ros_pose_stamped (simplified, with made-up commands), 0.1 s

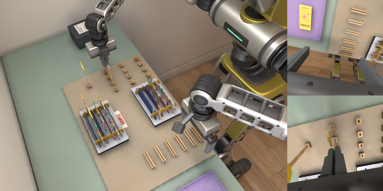R 496 -305 111, 0 0 -100, -100 1 0, 3. L 404 207 221, 0 0 -100, -2 -100 0, 110. Base. Camera 684 481 920, -24 -55 -80, -88 47 -6
right_pose: {position: {x: 0.4962, y: -0.3047, z: 0.1111}, orientation: {x: -0.703, y: 0.711, z: 0.000, w: 0.001}}
right_gripper: {position: 0.0030}
left_pose: {position: {x: 0.4042, y: 0.2069, z: 0.2212}, orientation: {x: 1.000, y: -0.008, z: 0.001, w: 0.001}}
left_gripper: {position: 0.1099}
base: {forward: 0.0000, left: 0.0000, turn_left: 0.000}

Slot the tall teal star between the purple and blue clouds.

right_pose: {position: {x: 0.4962, y: -0.3047, z: 0.1151}, orientation: {x: -0.703, y: 0.711, z: 0.000, w: 0.001}}
right_gripper: {position: 0.0002}
left_pose: {position: {x: 0.4041, y: 0.2069, z: 0.2210}, orientation: {x: 1.000, y: -0.008, z: 0.001, w: 0.001}}
